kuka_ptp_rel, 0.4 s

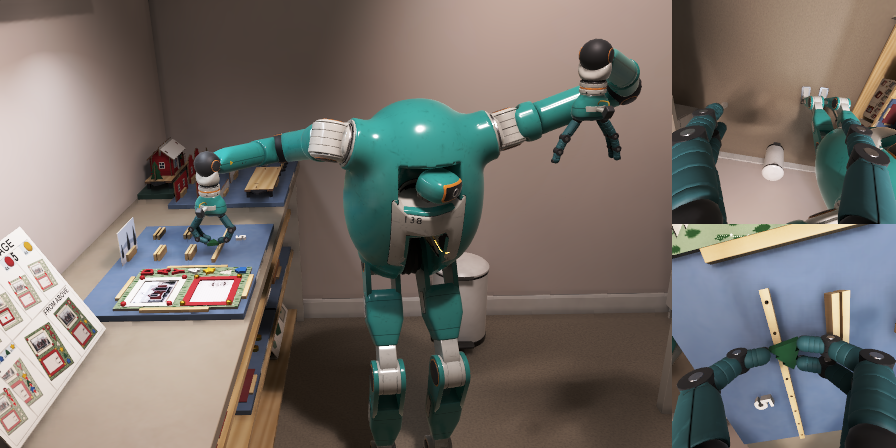R joints -55 23 68 122 -105 94 -114, -70 -579 53, 0 -3 -100, -32 -95 2, 25, tips 0 -22 130, 12 20 131, -12 20 131. L joints -53 107 107 123 -55 109 -41, 268 348 336, 0 0 -100, 0 -100 0, 126, tips 0 75 145, 12 -74 147, -12 -74 147. Torso joints 446. Base. Camera 1666 -434 745, -93 11 -35, 13 99 -3

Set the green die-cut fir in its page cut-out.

R: PTP_REL {A1 1.26, A2 8.34, A3 -4.72, A4 7.03, A5 0.34, A6 -1.61, A7 -23.35}
R: GRIP(10.8)
L: PTP_REL {A1 0.24, A2 -0.03, A3 0.30, A4 -0.09, A5 0.17, A6 0.28, A7 0.11}
SET_torso({t1 -1.2})
